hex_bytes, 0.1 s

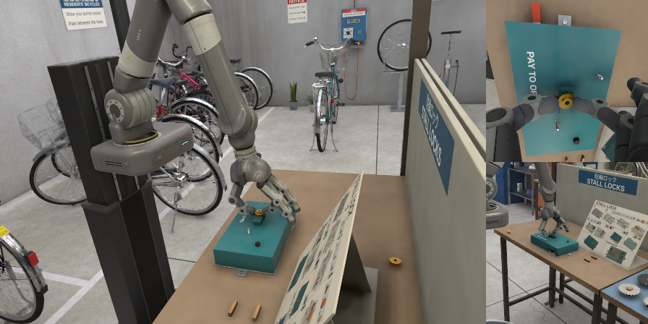R -5 521 876, 12 99 -5, 93 -13 -34, 19, tips 0 -23 157, 30 100 174, 0 19 160, -30 100 174. Base. Camera 599, -4 38 93, 99 10 0

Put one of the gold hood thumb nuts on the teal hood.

800800800800800800F918007EA81080080080080081F816800800800800800800
